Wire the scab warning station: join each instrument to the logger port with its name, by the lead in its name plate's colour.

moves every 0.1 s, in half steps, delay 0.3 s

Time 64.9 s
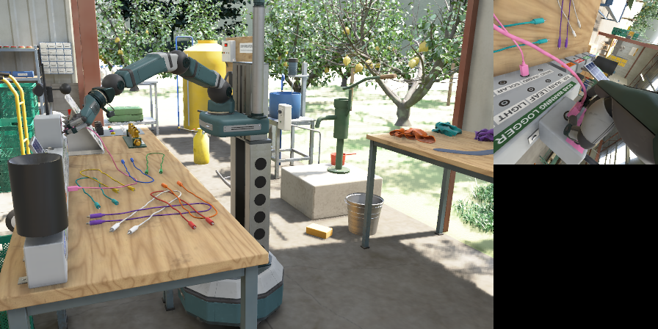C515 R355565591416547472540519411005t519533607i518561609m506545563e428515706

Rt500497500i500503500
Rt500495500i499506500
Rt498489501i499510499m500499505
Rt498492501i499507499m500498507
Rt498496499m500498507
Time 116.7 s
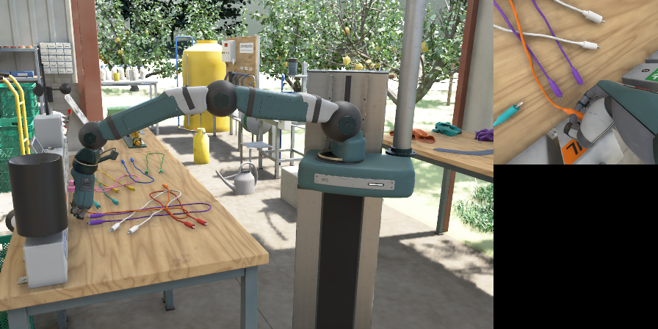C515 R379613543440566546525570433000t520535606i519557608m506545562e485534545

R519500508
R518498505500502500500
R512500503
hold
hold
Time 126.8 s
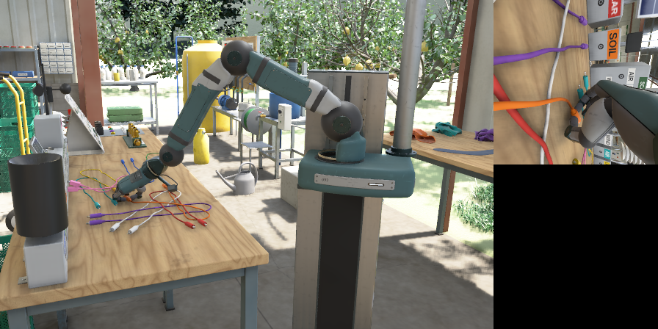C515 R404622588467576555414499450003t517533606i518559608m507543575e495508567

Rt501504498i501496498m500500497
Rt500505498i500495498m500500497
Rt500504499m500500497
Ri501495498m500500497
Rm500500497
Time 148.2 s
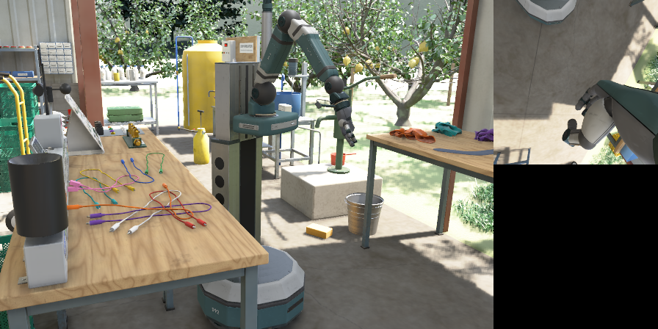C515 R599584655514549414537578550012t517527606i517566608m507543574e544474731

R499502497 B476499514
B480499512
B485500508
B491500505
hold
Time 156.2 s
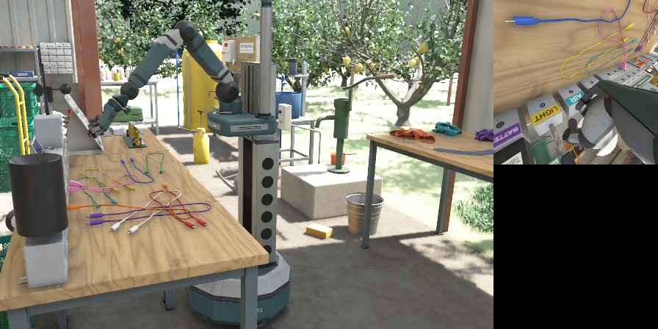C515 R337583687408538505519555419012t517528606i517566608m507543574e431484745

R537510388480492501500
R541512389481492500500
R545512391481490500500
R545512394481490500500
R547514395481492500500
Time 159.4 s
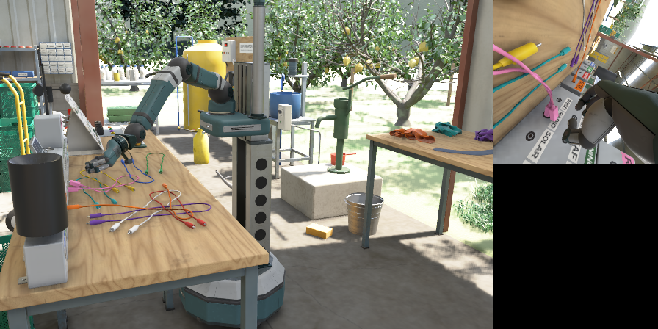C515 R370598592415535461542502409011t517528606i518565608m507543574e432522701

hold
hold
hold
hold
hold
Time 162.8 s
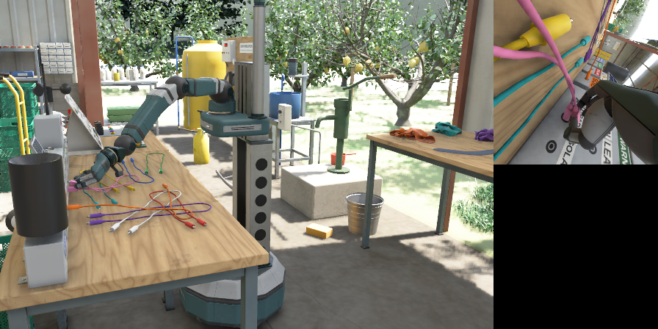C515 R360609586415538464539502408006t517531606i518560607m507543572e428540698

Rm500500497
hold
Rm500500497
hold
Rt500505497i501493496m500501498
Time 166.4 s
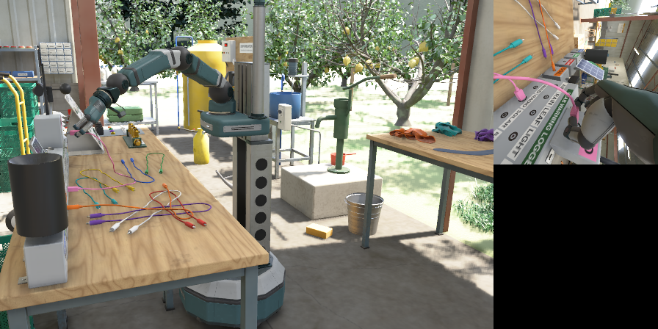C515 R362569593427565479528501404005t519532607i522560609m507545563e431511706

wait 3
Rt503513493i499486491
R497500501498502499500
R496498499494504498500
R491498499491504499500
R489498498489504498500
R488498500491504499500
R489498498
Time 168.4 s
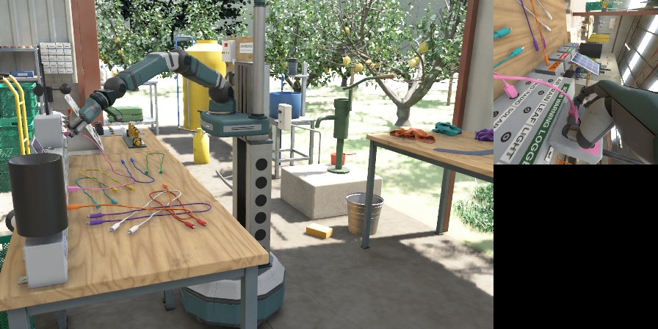C515 R358568591426562476525492404006t522532607i523560609m507545563e430513706

R499498502495494518500
R499498502
hold
R497496501499500502500
hold
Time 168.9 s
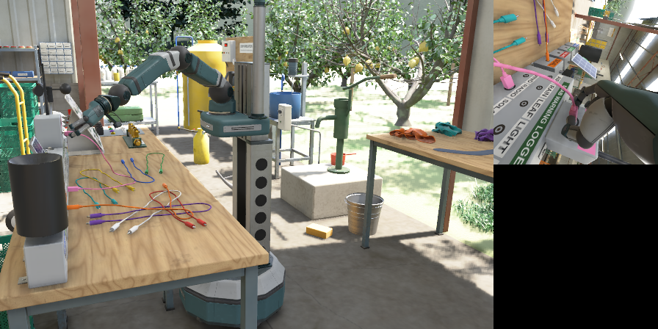C515 R358568592418548469532493405006t522532607i523560609m507545563e431511707

hold
hold
R496494499
hold
R494492498
R496492499
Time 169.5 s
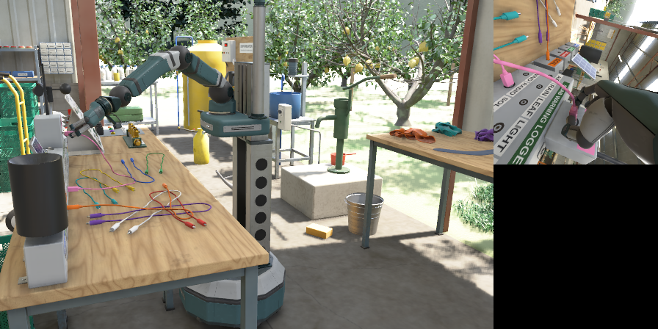C515 R358568592417546468532493406006t522532607i523560609m507545563e431511707

R494492501
hold
hold
hold
hold
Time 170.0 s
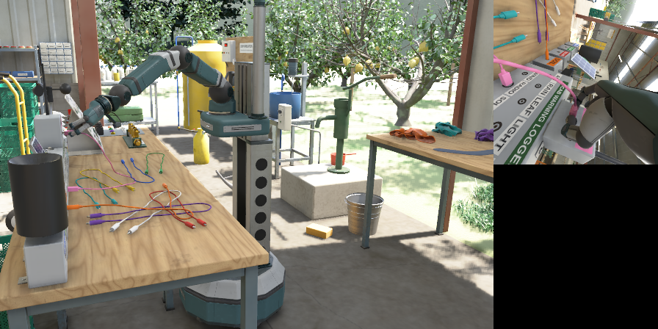C515 R358567592417546468532493406006t523532607i523560609m507545563e431510707

hold
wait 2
Rt501513494i498485490
hold
Rt501521488i501479484m500500501
Rt502529480i505473478
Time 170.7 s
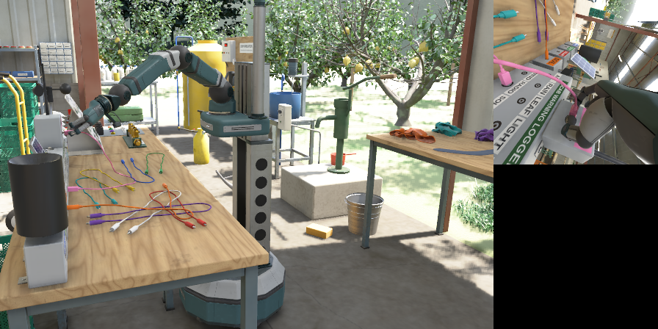C515 R358567592417546468532493406006t523532607i523560609m507545563e431510707

Rt501530480
Rt501531479m500500499
hold
hold
R494500498513498502500
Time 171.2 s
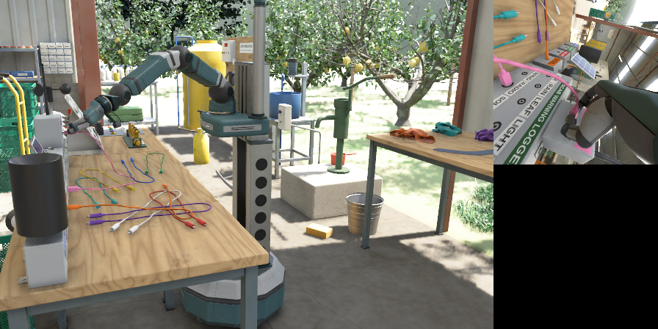C515 R358567592417546468532493406005t523532607i518560608m507545564e431510707

R494502498525494502500
R492502497521496501500
R489504498
R489504498
R488504497
hold
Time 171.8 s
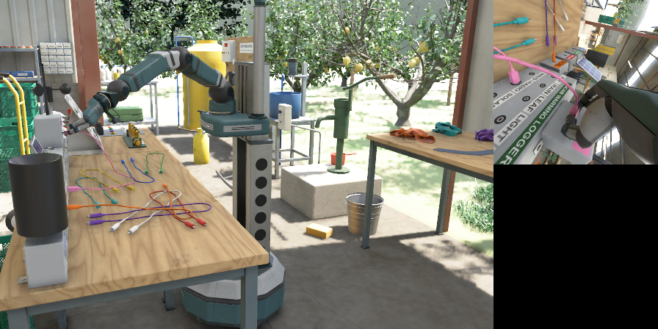C515 R358567592418549471535504406005t523532607i518560608m507545563e430512706

hold
R491500499
Rt498529478i507472477
hold
hold
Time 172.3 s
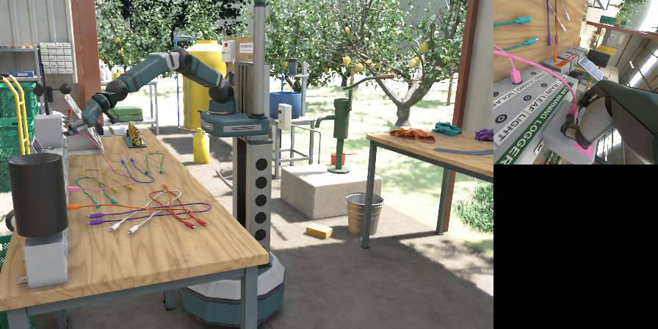C515 R357567591418549472535505406005t525533607i518560608m507545563e430513706

R493498500514498500500
R491496499524494499500
R491496499
hold
R491498499506500499500
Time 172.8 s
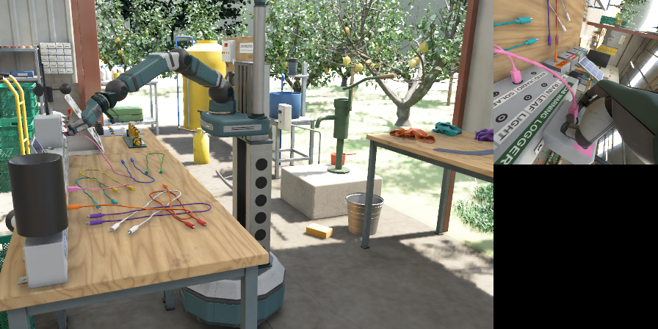C515 R357567591418550473536508407005t525533607i518560608m507545563e430514706

R491498496511498498500
R493498496514496497500t496529478i507471476
R495498492512496500500
R495500492504498501500
R493500493496500502500
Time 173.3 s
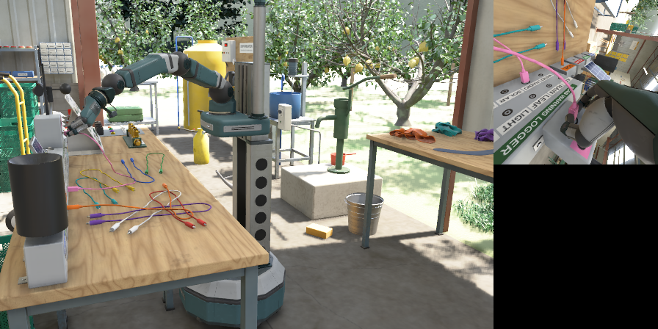C515 R357567591419554477538518409004t525533607i518560608m507545563e429517704

R493500493490502501500
R494500494487504501500
R495502497487504501500
R498500496489502502500
R498500496489502502500
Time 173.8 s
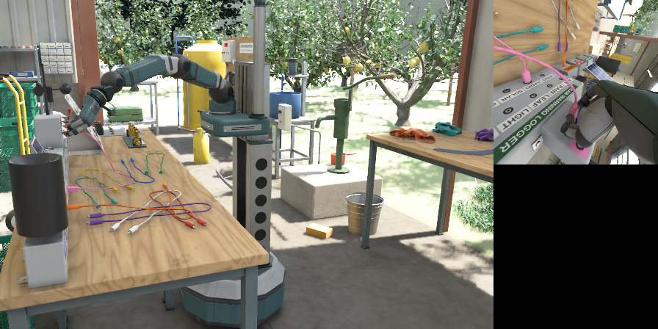C515 R357567591419554477539519410005t524532608i518560608m507545563e429519704

R498500496492502502500
R496500495503500499500
R496498495513498499500
R495500497
R494500498504498501500t498530477
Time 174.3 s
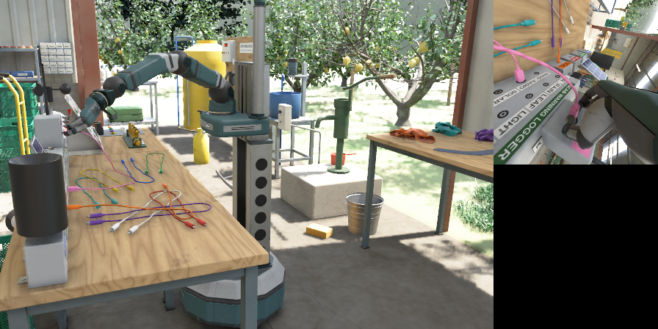C515 R356567591418551474536511407005t522532608i518560608m507545563e430515705

hold
hold
R492502497
R491502496
R488502497
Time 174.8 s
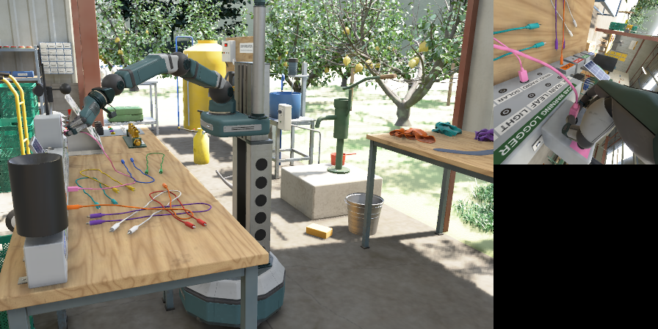C515 R356567591419553476538516409005t522532608i518560608m507545563e429517704

hold
R486504496500500500500t497529476
R484504495
Rt500530477i507472478
hold
hold
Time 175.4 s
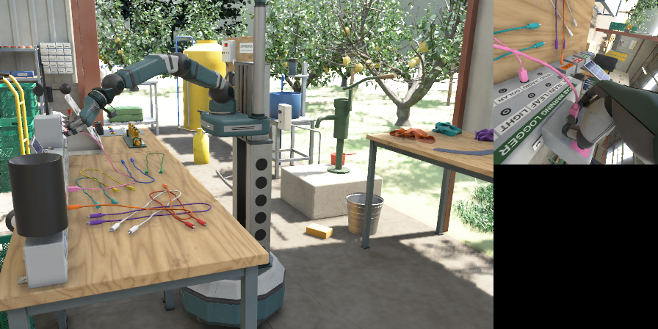C515 R356567591419553476537516409005t522532608i518560608m507545563e429518704

R484504495
R483506496
R482506495501502498500
R482506495
R483508496
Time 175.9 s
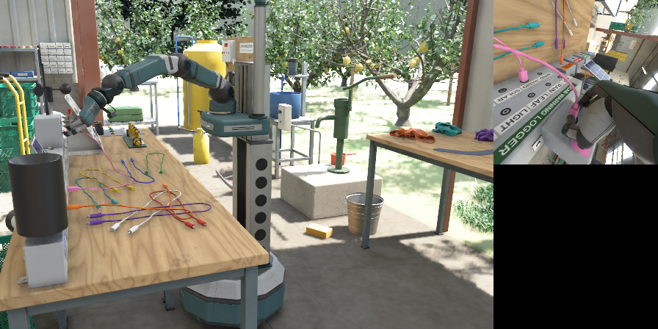C515 R356567591419553476537516409005t523532607i518560608m507545563e429518704

hold
hold
hold
hold
hold
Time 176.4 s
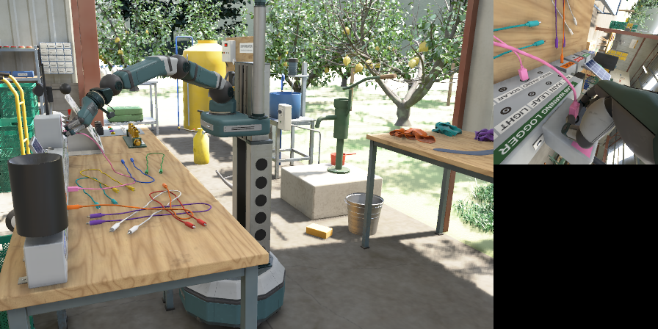C515 R355567590419553476537516408005t523532607i518560608m507545563e428520704

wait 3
R487504498
R487502498
R486502500
R484500499
hold
R484500499
hold
R484502499
hold
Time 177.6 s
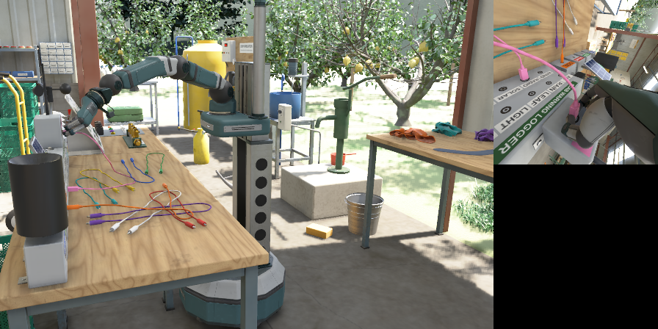C515 R354567590419553477537516408005t523533607i518560608m507545563e428520704

hold
R493500500t499524485i505477485
R500500500t499509496i502491496
Rt500499500i500501500
R499500502t500497500i499503500
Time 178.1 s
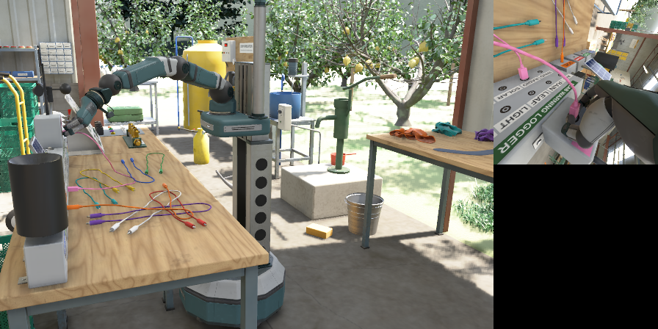C515 R354567590419553477537516408005t523533607i518560608m507545563e428521703

R499500502t500495500i499505500
R504496501t497493501i499507499m500499505
R521486504500498500500t495496499m500499506
R538476511499498497500t496499499i500502500m500500506
R553474525497502491500t497501499m499500506
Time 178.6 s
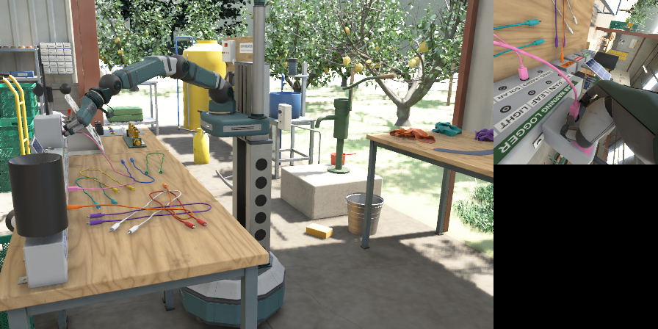C515 R354567590419553477537516408009t523529607i518563608m507545563e428520704

R563480539492508483500m499500506
R560492546486512477500
R554502549487516472500t499501500i500499500m500500502
R542512549486518470500
R534516546486520470500
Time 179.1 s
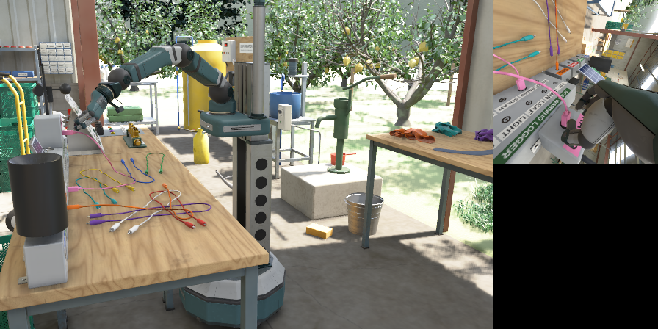C515 R364563595422557476537511408014t518526606i517567608m506544572e433506709

R531518544487520472500
R527520544487520472500
R525520542487520472500
R522522540487520472500
R522522540486520474500
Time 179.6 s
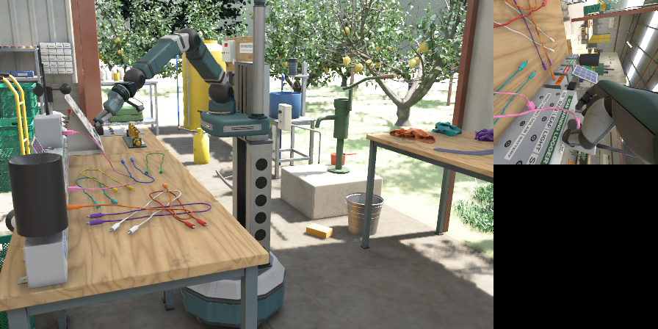C515 R376566607434572479522491403013t517527606i517567608m506544574e439492717

R519522541486520474500
R516522541487520472500
R513522539487522472500
R511526538486522474500
R508526536486522474500
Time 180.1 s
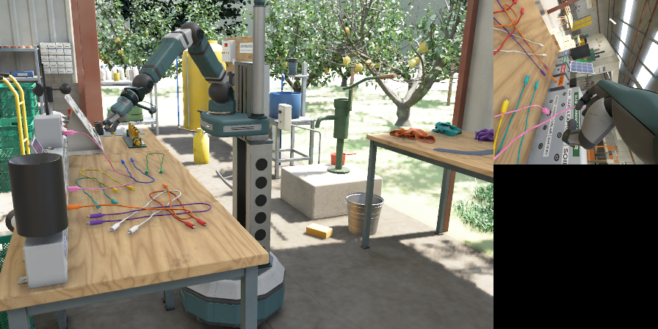C515 R382572617449583479501476403013t517527606i517567608m506544574e441487723

R502530534488522475500
R494530532486522477500
R491528528488520478500
R494524524490518482500
R496514514495510490500
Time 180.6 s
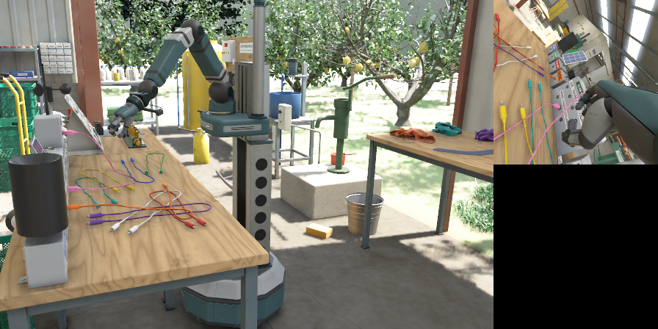C515 R386579627465591476476467409013t517527606i517566608m506544574e441484726

R497506505498504496500
hold
hold
B500500501
B498500508
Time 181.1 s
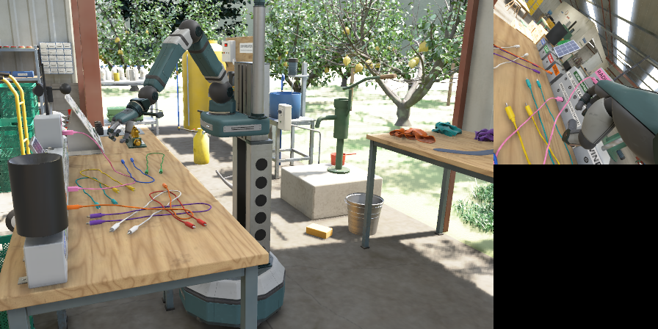C515 R385584631474593473461465415013t517527606i517566608m506544574e440485726

B494500521
R503500499 B489500538
R506498499 B485499552
R504498501 B482499564
B480499571
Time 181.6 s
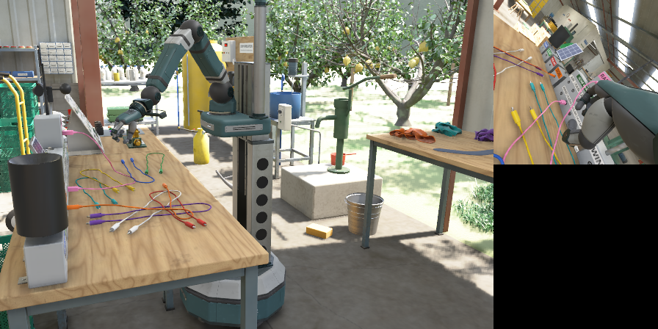C515 R391584628475593472464465414013t517527606i517566608m506544574e442485726

R502500501 B479499576
B479498578
B479498575
B481499567
R497498501500500500500 B484499556
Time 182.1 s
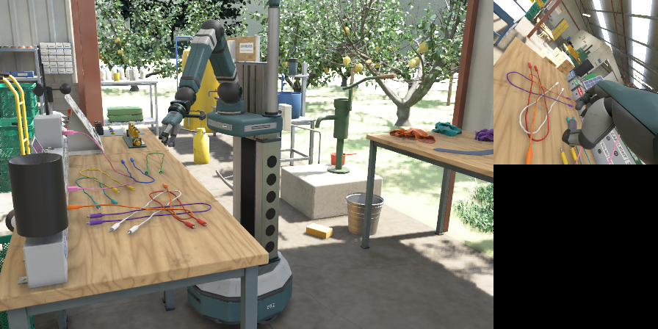C515 R438584616483593467485465408013t517527606i517566608m506544574e462485722

R497500501 B487499546
B491499531
B496500515
R496500499 B499500507
B500500511
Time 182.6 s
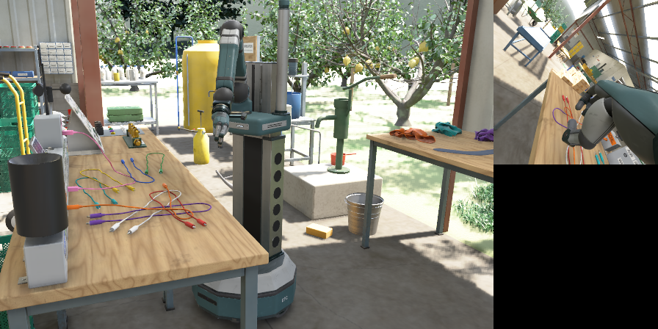C515 R481584614490593464505465407013t517527606i517566608m506544574e484485724

B500500521
B500500532
R502500501 B500500541
B500500550
R503498499 B500500558
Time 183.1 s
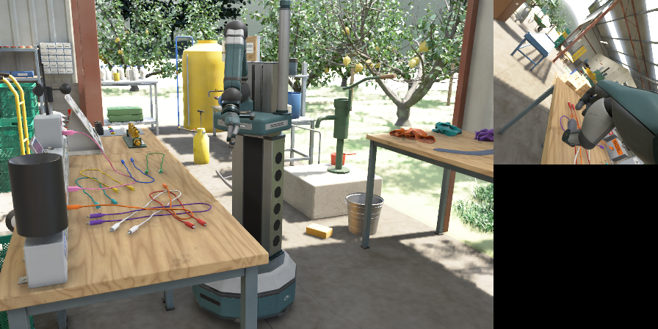C515 R490584614492593464510465407013t517527606i517566608m506544574e488485724

B500500566
R502500501 B500500572
B500500577
B500500581
B500500584
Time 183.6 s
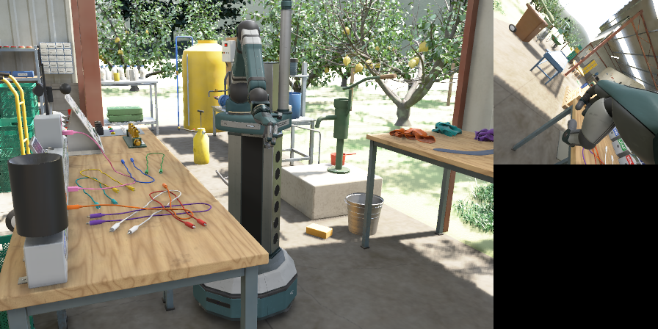C515 R526584616499593463528465411013t517527606i517566608m506544574e500485723

B500500586
B500500587
R502500501 B500500587
B500500585
B500500582
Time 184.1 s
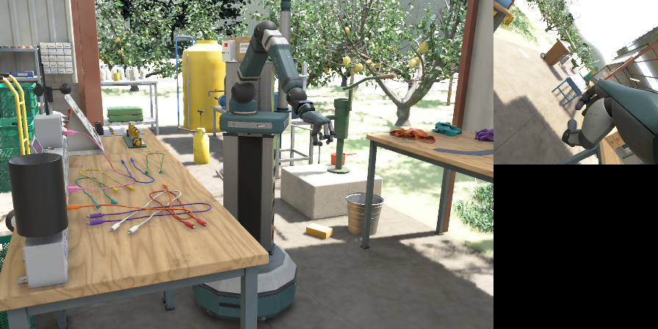C515 R575584631510593464553465423013t517527606i517566608m506544574e519485727

B500500578
B500500572
B500499566
R498498499 B500499559
B500499551
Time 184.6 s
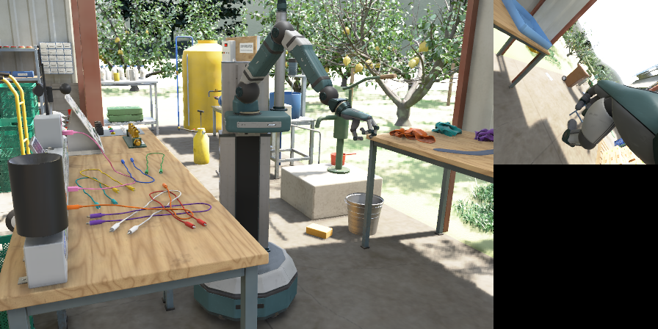C515 R617584660520593469573465441013t517527606i517566608m506544574e537485735

B500499543
B500499533
R498500499 B500499523
B500499513
R498500496 B502499504
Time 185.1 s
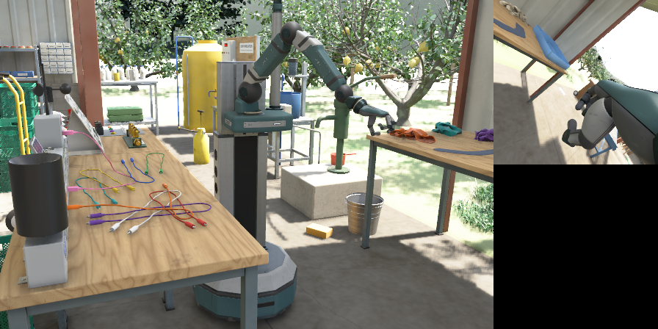C515 R640584685525593473582465456013t517527606i517566608m506544574e547484744

B506499498
B514499495
B522499495
R501502498 B529499495
B536500494
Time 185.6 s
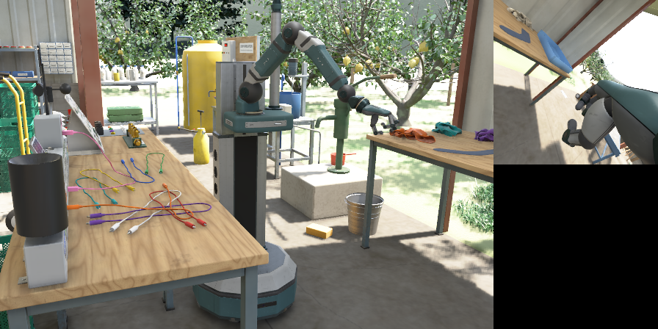C515 R642584687526593473583465458013t517527606i517566608m506544574e549485746

B543500492
B550499489
B556499485
B561499485
B565499484
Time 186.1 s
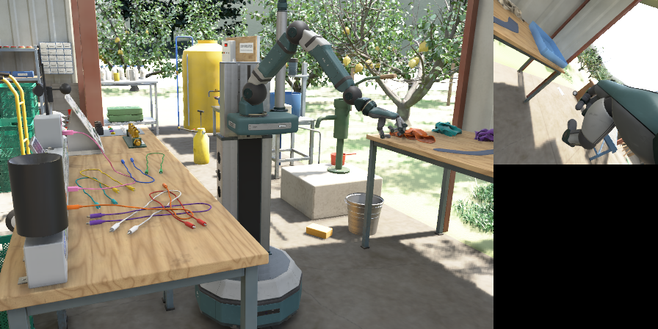C515 R644584665525593472582464455013t517527606i517566608m506544574e553485729

B568499482
B571499481
B575499480
B577499479
B577499478
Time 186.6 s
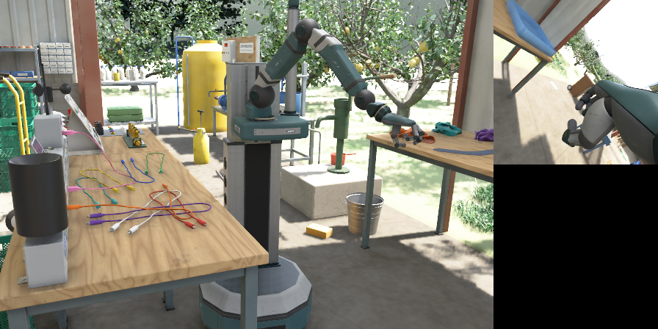C515 R646584625523593471579465449013t517527606i517566608m506544574e558485696

B576499478
B575499477
B574499478
R498500499 B571499478
B568499479
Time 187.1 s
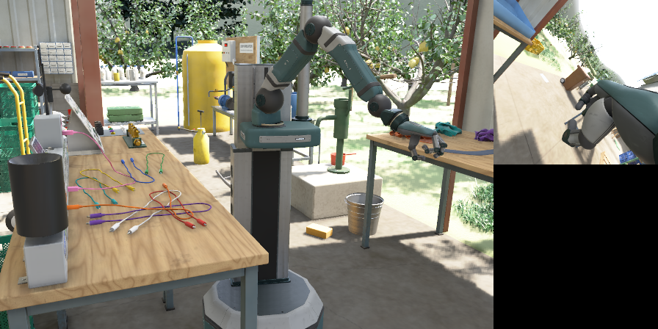C515 R644584576521593469575465443013t517527606i517566608m506544574e563485655

B564499480
B559499482
B554499484
B549499485
B542499488
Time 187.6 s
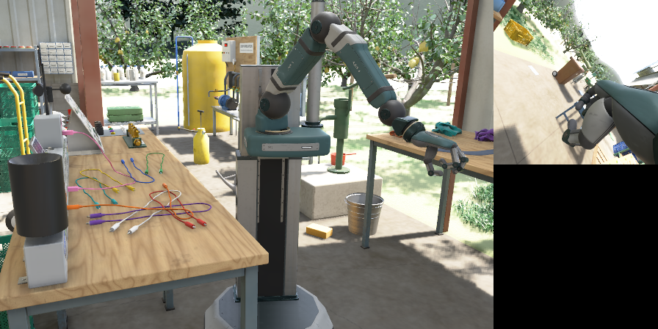C515 R639584533518593468570465438013t517527606i517566608m506544574e563485616

B534500490
B526500493
R501498503 B519500494
B512500495
hold
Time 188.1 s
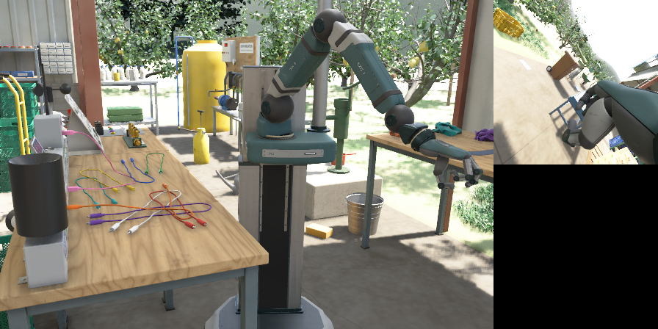C515 R634584506517593467567465435013t517527606i517566608m506544574e562485591

hold
hold
hold
hold
hold
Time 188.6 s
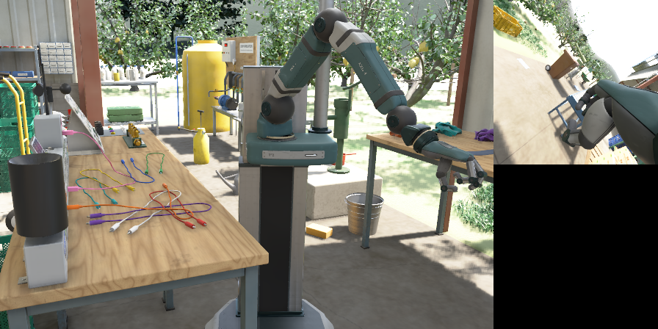C515 R633584501517593467567465435013t517527606i517566608m506544574e562485585

hold
R466506478502510497500t500501500i500499500
R434512455505520492500t501505498i501495498m500500499
R408516443507526490500t500503499i500497499m501500500
R403518444507528490500t500500501i500501500m500500501
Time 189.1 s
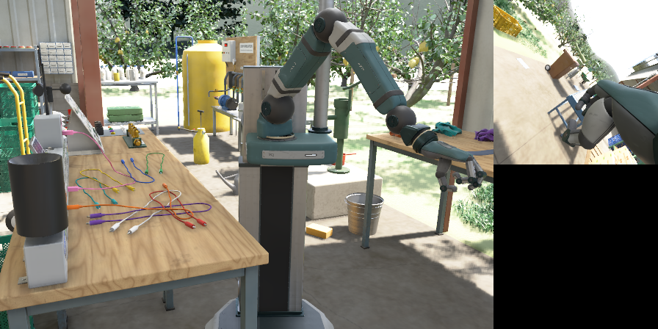C515 R633584501517593467566465434013t517527606i517566608m506544574e562485585

R399518446507528490500t500498501m500500501
R396518447507530490500i500502501
R391516451507530490500
R389516454505530489500
R387516460505530489500
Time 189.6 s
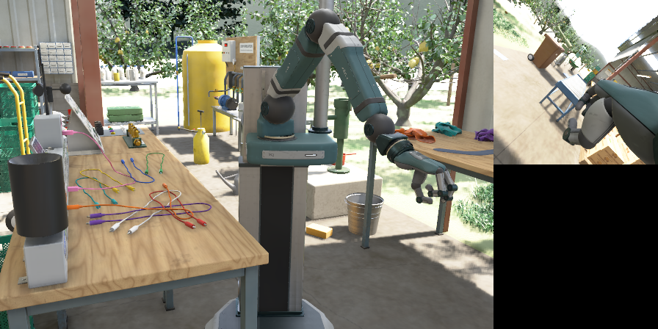C515 R610588487517593468546464419011t517529606i518566607m506543574e556485579

R388518463505530489500
R386516466503530488500
R383516471503530488500
R382516476503530488500
R382516480503530488500
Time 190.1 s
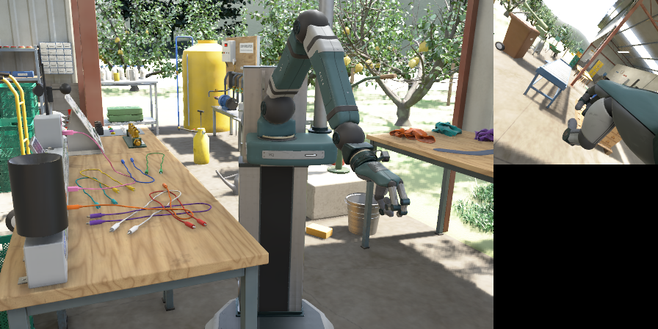C515 R583592477519593468519465408012t518528606i518566608m506543574e547487574

R383516486503530488500
R382514490502530487500
R382514495502530487500
R380516498500530488500
R381516504500530488500
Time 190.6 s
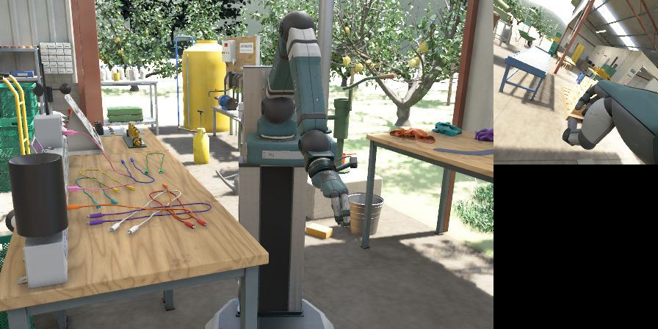C515 R555596472521591466491467406012t518528606i518566608m506543574e537488570

R382514509500530488500
R383514512499530487500
R382514516499530487500
R383514522499530487500
R384514527499530487500
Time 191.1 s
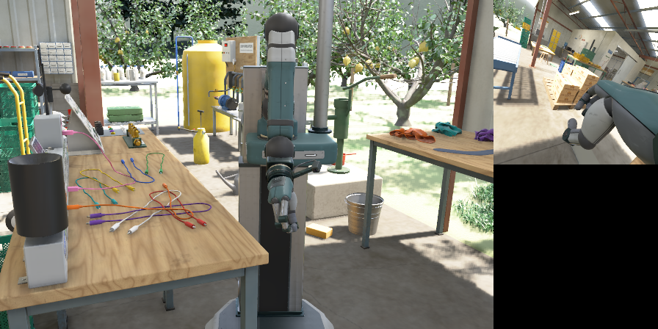C515 R525600472522589460463470412012t518528606i518566608m506543574e525489568

R386514533497532486500
R387514534496532488500
R388512540496532488500
R390512545496530488500
R392512549496532488500
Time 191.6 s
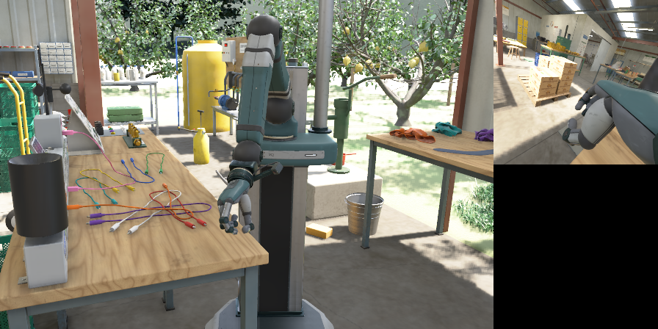C515 R497604478521586453437475427012t518528606i518566608m506543574e514491568

R394514553496532488500
R396514557495532490500
R398512562493532488500
R400512566493532488500
R403510568493532488500
